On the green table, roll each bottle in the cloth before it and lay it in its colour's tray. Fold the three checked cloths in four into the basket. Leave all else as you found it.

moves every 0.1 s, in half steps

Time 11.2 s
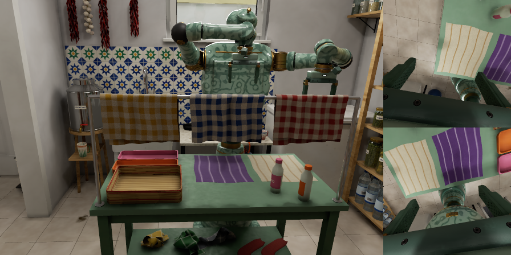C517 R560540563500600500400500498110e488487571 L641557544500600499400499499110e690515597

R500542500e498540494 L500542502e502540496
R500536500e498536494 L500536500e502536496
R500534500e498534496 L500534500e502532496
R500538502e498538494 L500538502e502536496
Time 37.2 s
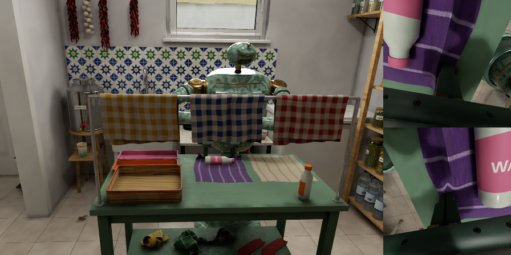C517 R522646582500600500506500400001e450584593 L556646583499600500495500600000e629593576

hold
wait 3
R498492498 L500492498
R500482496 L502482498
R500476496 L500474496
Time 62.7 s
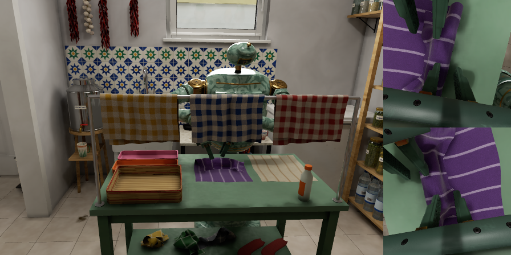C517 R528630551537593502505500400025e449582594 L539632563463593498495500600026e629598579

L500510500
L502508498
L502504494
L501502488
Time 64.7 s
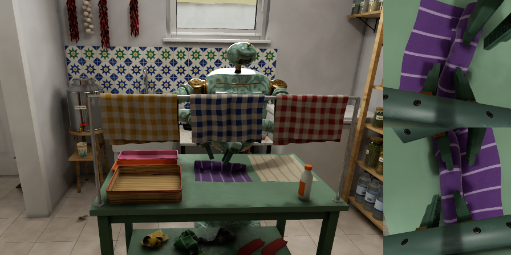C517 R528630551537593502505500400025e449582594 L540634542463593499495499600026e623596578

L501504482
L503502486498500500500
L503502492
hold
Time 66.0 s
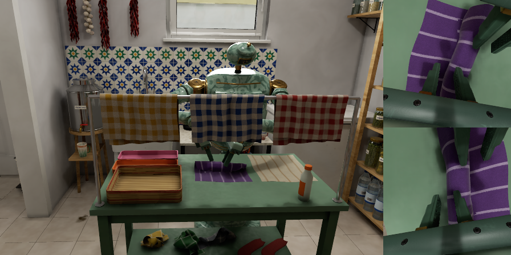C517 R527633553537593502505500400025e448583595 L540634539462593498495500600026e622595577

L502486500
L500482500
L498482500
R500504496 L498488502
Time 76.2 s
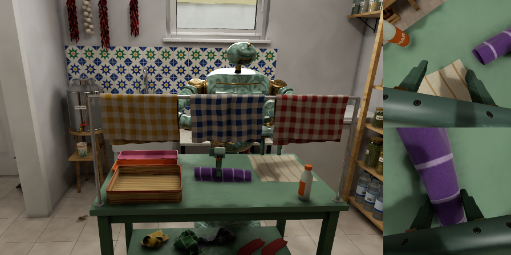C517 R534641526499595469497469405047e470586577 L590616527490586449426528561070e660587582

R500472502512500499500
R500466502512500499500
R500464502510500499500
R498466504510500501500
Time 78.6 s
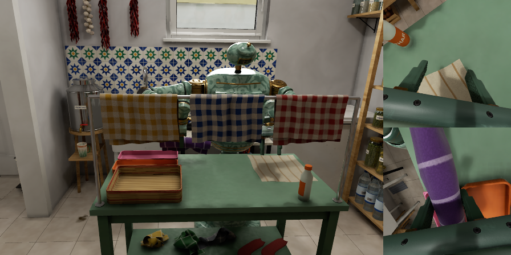C517 R488620568500597526503526404047e438566605 L590616527490586449426528561070e660587582

R430498527514498501500
R432498523514498501500
R434500519516498501500
R439502515514498501500
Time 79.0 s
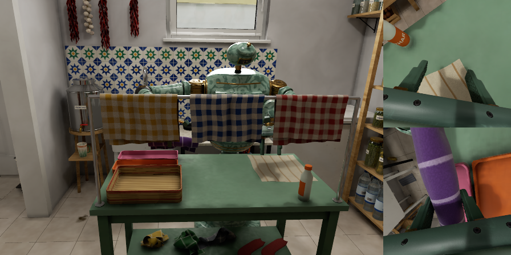C517 R473620572499593537505537407047e434565613 L590616527490586449426528561070e660587582

R441502512508498503500
R439504509
R437508507
R437510505500500500500
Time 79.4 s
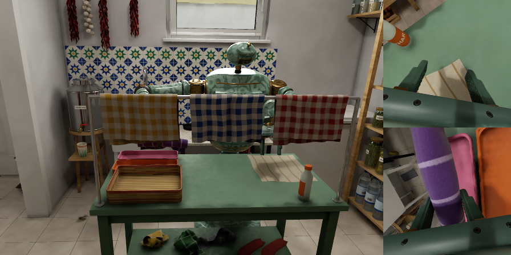C517 R459622574498592539505539408046e432565619 L590616527490586449426528561070e660587582

R438510503
R440510503
R446512504
R452510502
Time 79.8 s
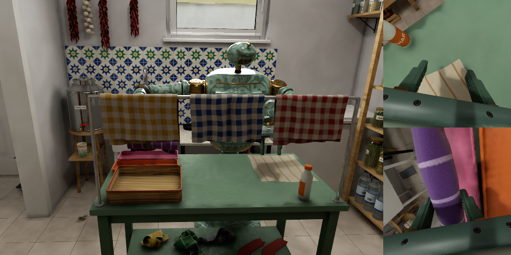C517 R448625574499592539505539408046e431565623 L590616527490586449426528561070e660587582

R462508503
R472506502
R486502501
R496498502
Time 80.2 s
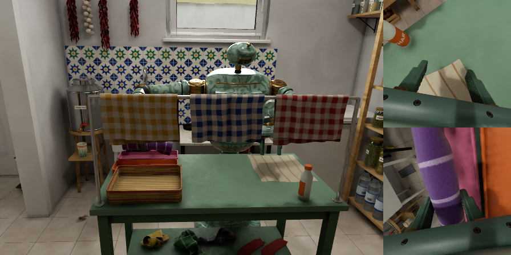C517 R441627575498592539505539408046e431565625 L590616527490586449426528561070e660587582

hold
hold
hold
hold
hold
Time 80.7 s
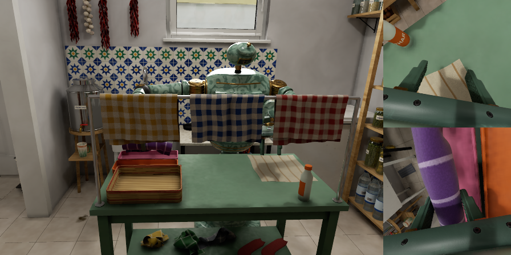C517 R441627575498592539505539408046e431565625 L590616527490586449426528561070e660587582

hold
hold
R500504498
R500510496
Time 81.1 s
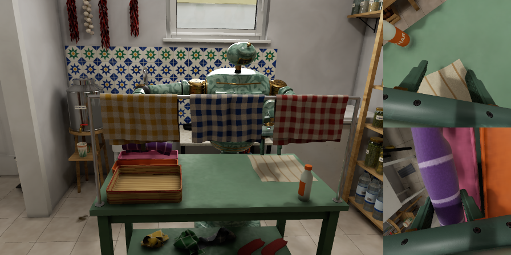C517 R441628574498592539505539408046e431565625 L590616527490586449426528561070e660587582

R500516494
R502518494
R502518496
R500516498
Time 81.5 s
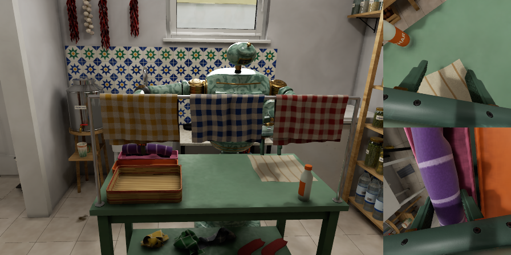C517 R441632573498592539505539408046e431566623 L590616527490586449426528561070e660587582

R500516502
R502514506
R501512512
R499512516
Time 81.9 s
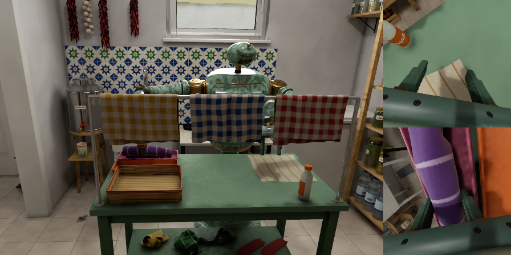C517 R441636575498592539505539408046e431567623 L590616527490586449426528561070e660587582

R499512514
R499510512
R501510512
R501510510
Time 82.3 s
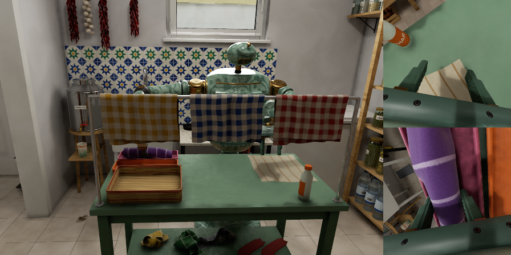C517 R441638577498592539505539408046e431567625 L590616527490586449426528561070e660587582

R499508508
R499506508
R500504506
R500504504
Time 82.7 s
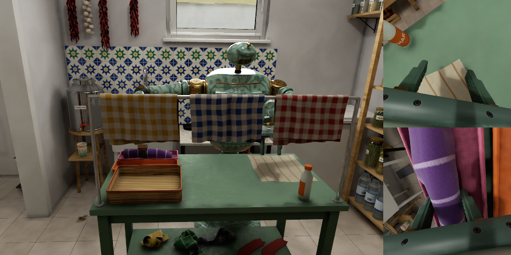C517 R441641578498592539505539408046e431567626 L590616527490586449426528561070e660587582

hold
hold
hold
R502498502
R502500502
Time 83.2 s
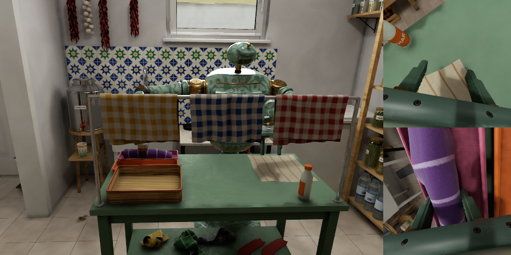C517 R441641579498592539505539408046e431567626 L590616527490586449426528561070e660587582

R500500502
R500502502500500500510
R500500502500500500503
R500498502
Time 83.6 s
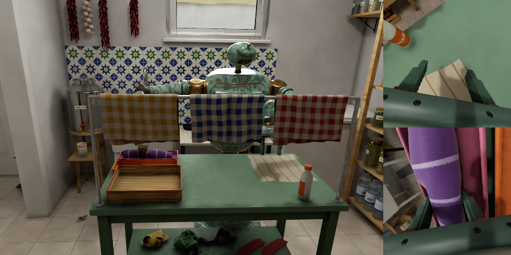C517 R441641579498592539505539408050e431567626 L590616527490586449426528561070e660587582

R500498502500500500505
hold
hold
R500498500500500500504
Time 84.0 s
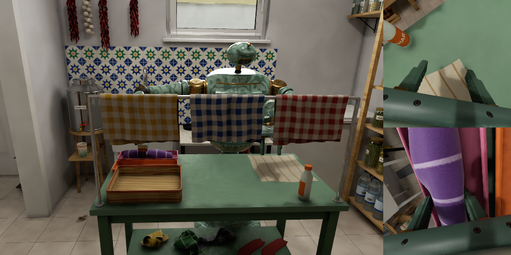C517 R441641579498592539505539408059e431567626 L590616527490586449426528561070e660587582

hold
R500498500
R500488496
R501476492
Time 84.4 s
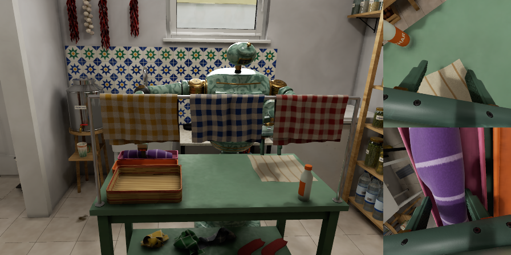C517 R441640578498592539505539408058e431567626 L590616527490586449426528561070e660587582

R501466486
R503460482500500500503
R503460484
R501468488
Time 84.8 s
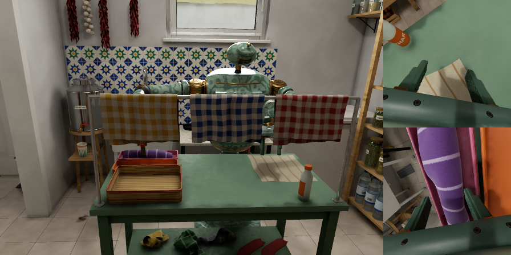C517 R441631575498592538505538408061e431566625 L590616527490586449426528561070e660587582

R501482492
hold
hold
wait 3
R514488497496500500497 L506502494494492506500
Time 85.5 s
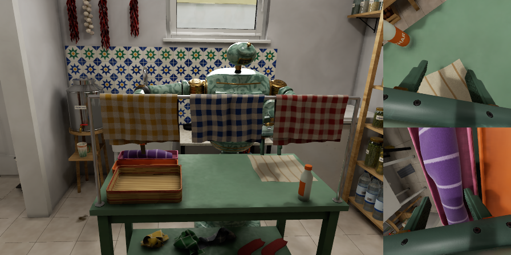C517 R441630574498592539505539408061e431566624 L590616527490586449426528561070e660587582

R531476492490500499500 L513502489487486511503
R543466489488500499496 L519502485485486513500
R549462488488500499494 L521502484485486513500
R553462486488500499500 L521504482487486513500
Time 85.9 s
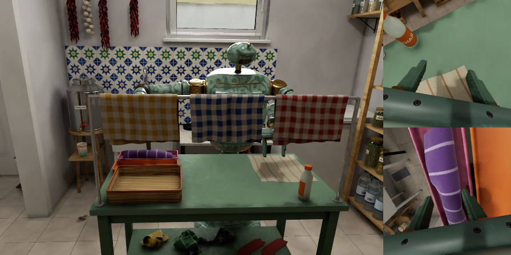C517 R450623572498595531505531405052e431565625 L593617524489579440417526550073e664591585

R555464484488500499500 L524506480487486511500
R557474486488500499500 L526506480485486511500
R557482488488500499496 L528506478485486513503
R559490490488500499500 L530506476485486513500
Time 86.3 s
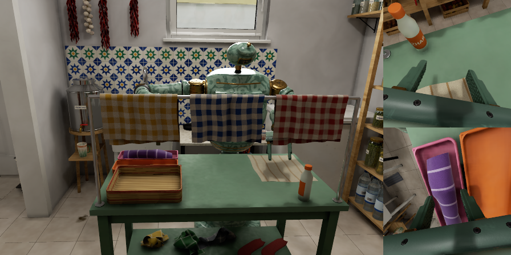C517 R461618569498597523505523403048e431564623 L598618520489572432411523539073e668595590

R561498491490500497500 L530506476485486513500
R567500491492500497500 L530508478485486513500
R571500493490500499496 L528506478485484511500
R573500493490500499500e513498465 L528504478485484511500
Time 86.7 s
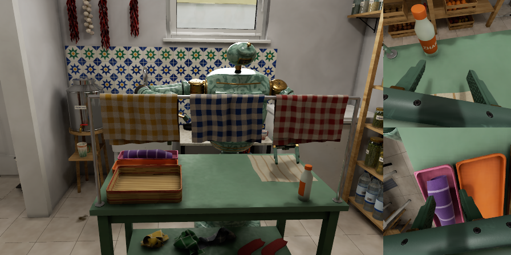C517 R477617567499599514505514401044e433565617 L605620513491562422405517525076e671599594

R573500493492500499500 L528504480485486513503
R571498493490500499500 L527506482485486513500
R569500493490500497497 L525504482485486513500
R563500495490500497500 L521502484485486511500
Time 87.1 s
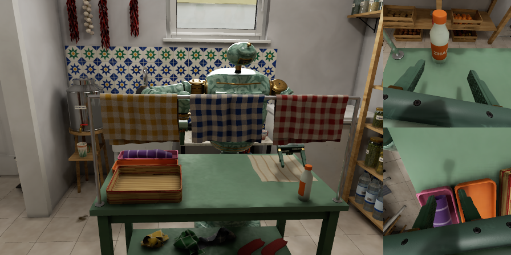C517 R491617565499600508505508400041e437565608 L611621509494554416402510514079e673603598

R555498494492500499500 L519502487487486511500
R544498495492500499500 L515502489487486513500
R534500497490500497500 L513500491487486511500
R518500497 L506498496491492507500
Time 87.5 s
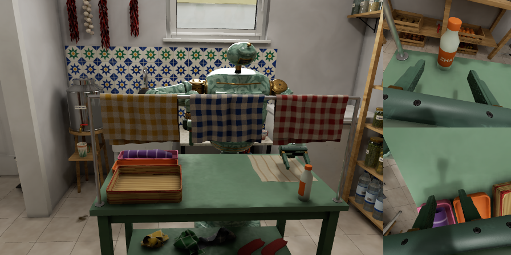C517 R503617564500600501505501400041e440566602 L615622506499544410400501501079e672607601

R504498500 L500498500496498502500
R500498502500500500500
L500500502
hold
hold
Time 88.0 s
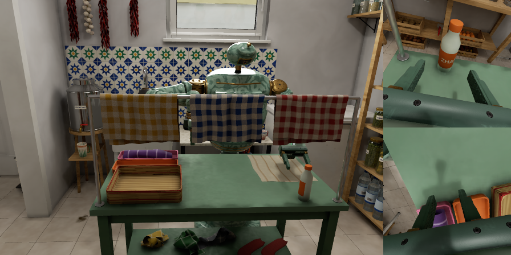C517 R503617564500600500505500400041e441566601 L615622506500542409400500500079e671607601

L499508484
L501516466500500500497e487494483
L499522456e482494479
L500524452e478496478
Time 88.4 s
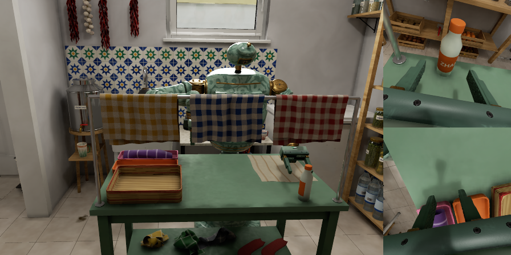C517 R503617564500600500505500400041e441566601 L615625499500542409400500500076e669607598

L499522454e476496478
L501516458e477496480
R500500500 L501512464e481494483
L500506468500500500497
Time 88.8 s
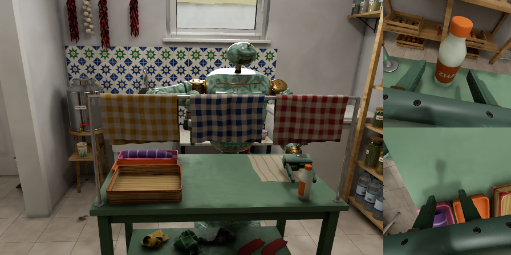C517 R503617564500600500505500400041e441566601 L615629490500542409400500500076e664606594

L500504472
L500504476
L501502484
L499500490
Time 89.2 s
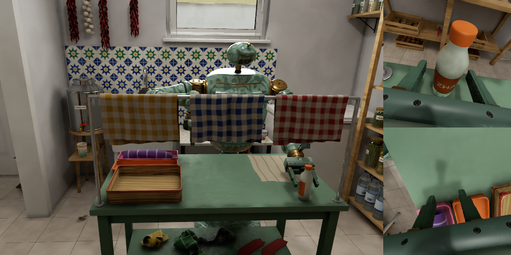C517 R503617564500600500505500400041e441566601 L615630484500542409400501500073e660605591

L498500496
hold
hold
L502498500500500502495
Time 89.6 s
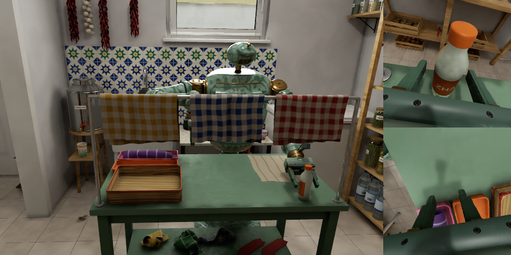C517 R503617564500600500505500400041e441566601 L615630483500542409400500500073e660604591

hold
L500498500500500500495
hold
L500500502500500500495
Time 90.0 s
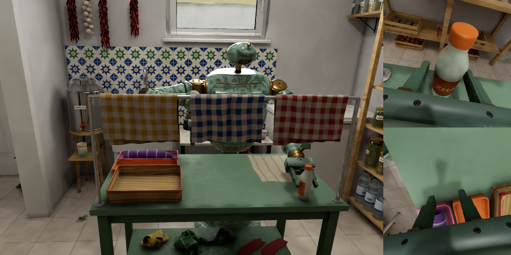C517 R503617564500600500505500400041e441566601 L615630483500542409400500500063e660604591

hold
L500498502500500500495
L500498500
L500498500500500500495
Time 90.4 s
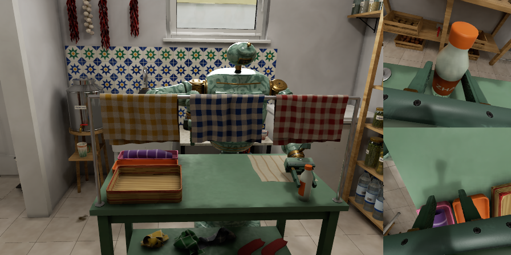C517 R503617564500600500505500400041e441566601 L615630483500542409400500500053e660604591

hold
L500498502498500500495
hold
L502500500500500500495
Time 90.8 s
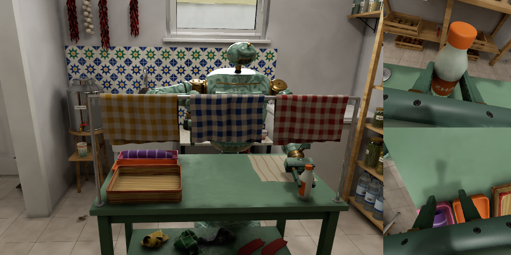C517 R503617564500600500505500400041e441566601 L615630483500542409400500500045e660605591

hold
hold
hold
L499488508
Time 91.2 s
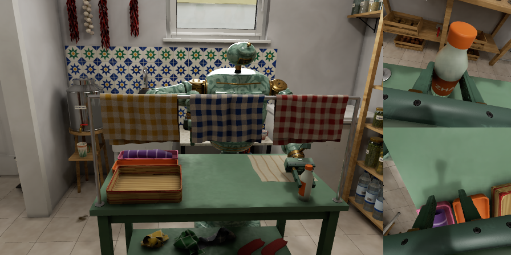C517 R503617564500600500505500400041e441566601 L615630484500542409400500500044e660605591

L499474514
L499462516
L498458520
L498464522e518490503
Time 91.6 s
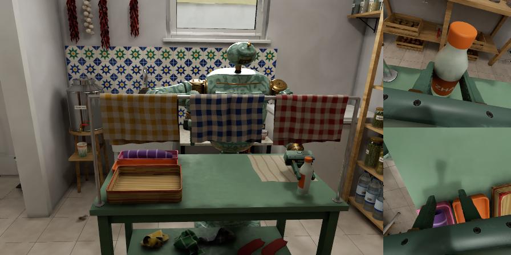C517 R503617564500600500505500400041e441566601 L615623488500542409400500500044e663604592

L498474522502500500500
L498484526508508497500
L496490530517516493500
L495496534521520492500
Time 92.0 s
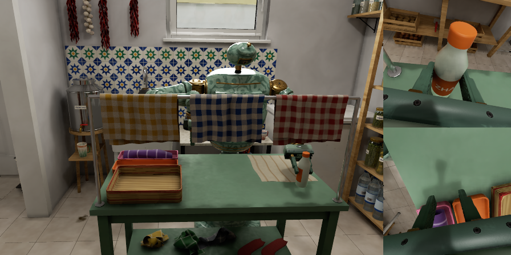C517 R503617564500600500505500400041e441566601 L614620493494550414400503508044e668600592

L495496534523522492500
L497498536523520492500
L499496540523520492500
L499498542523520492500
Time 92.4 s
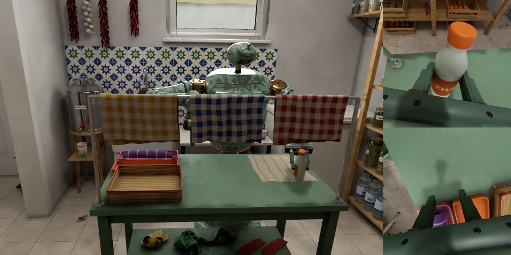C517 R503617564500600500505500400041e441566601 L614620502486565425403507525044e673594593

L499498544521520492500
L499498544521520494500e522468502
L499498546523520494500e518468501
L501498546523520492500
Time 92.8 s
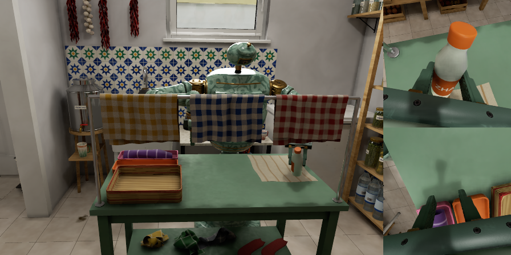C517 R503617564500600500505500400041e441566601 L613620511479577439409507540044e678588594

L501498546523522492500
L501500546523520492500
L501498546523520492500
L501498544523520492500
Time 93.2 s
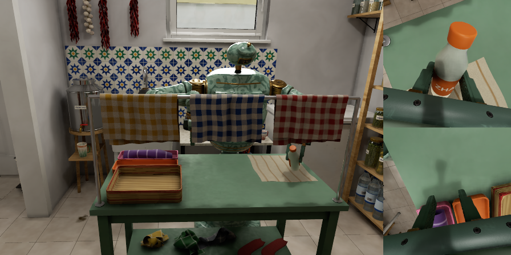C517 R503617564500600500505500400041e441566601 L614620521477587456417505555044e680583594

L501498544523520492500
L499500544523520492500
L499500542521520492500
L501502538517520487500
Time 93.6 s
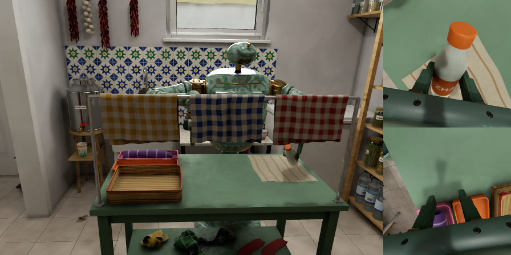C517 R503617564500600500505500400041e441566601 L614620531478594474426501568044e680579593

L503504538513522481500
L501506538512522479500
L501510540512522479500
L503514540510520479500
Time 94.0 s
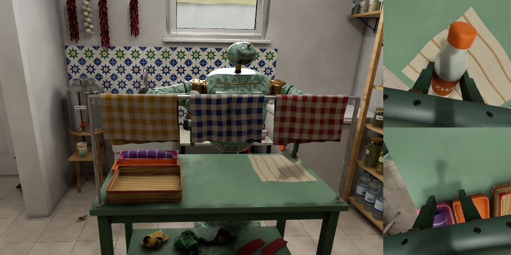C517 R503617564500600500505500400041e441566601 L614623539490598485439506579044e678576590

L503516540509520481500
L503518540511522481500
L503520538512522479500
L503520538510522479500
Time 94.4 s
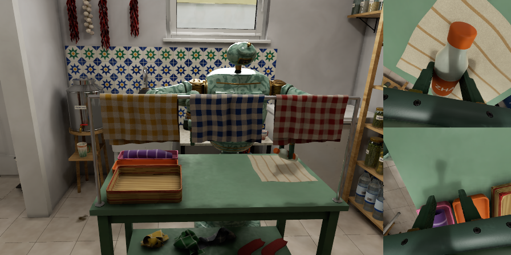C517 R503617564500600500505500400041e441566601 L615628548504600494454508589044e676575588

L503520536510520479500
L503520536510520479500
L501520534512522479500
L502518530511522481500
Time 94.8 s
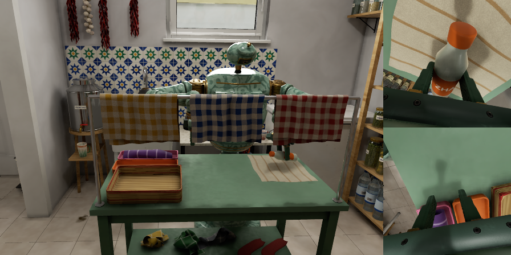C517 R503617564500600500505500400041e441566601 L616633556520598499471506595044e672575585

L504516528509520481500
L504514526510520479500
L504512522510522479500
L503508518510522479500
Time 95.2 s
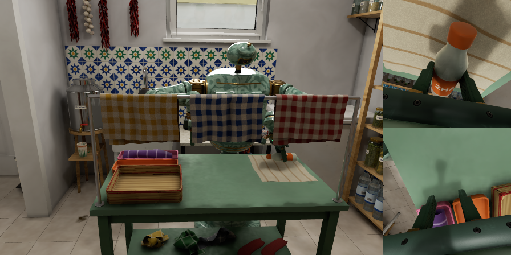C517 R503617564500600500505500400041e441566601 L617636561535594502488503599044e667574581

L503504514509520481500
L501500508507512488500
hold
hold
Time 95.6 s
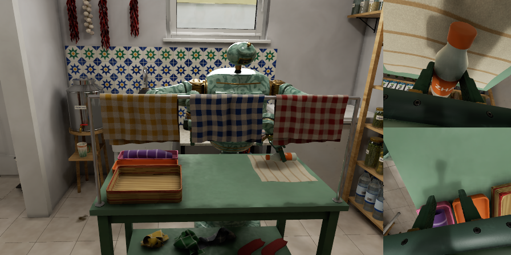C517 R503617564500600500505500400041e441566601 L617637562542591502495500600044e663572579

L500504502
L500510502
L500514500
L500516500
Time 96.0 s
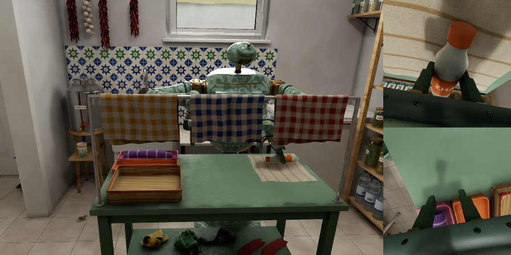C517 R503617564500600500505500400041e441566601 L617640562542591503495500600044e663574579

L500516502
L500514502
L500510502
L500508502
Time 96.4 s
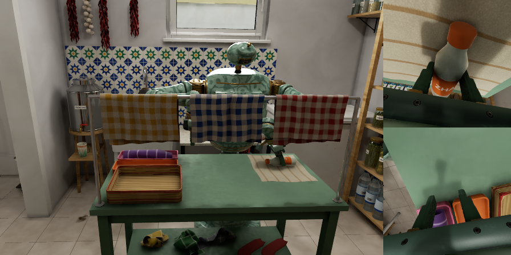C517 R503617564500600500505500400041e441566601 L617643562542591503495500600044e662577580

L500504500
hold
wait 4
L500496502
hold
